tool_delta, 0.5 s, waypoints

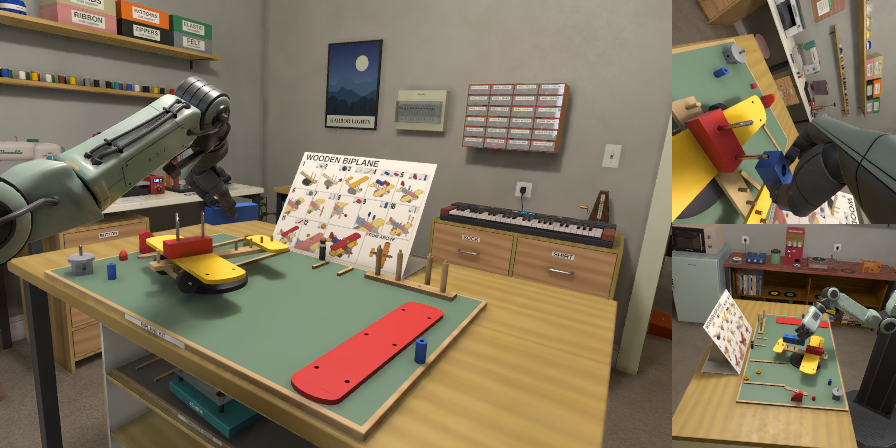R -221 172 861, 39 82 42, -72 -2 70, 12, tips 20 35 148, 20 79 150, 8 54 76, -14 51 67. Base. Camera 332, 1 22 98, 100 -5 0

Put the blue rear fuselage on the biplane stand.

R518481520503500505488t504531488i505471489m500500500r500500500 B500500500
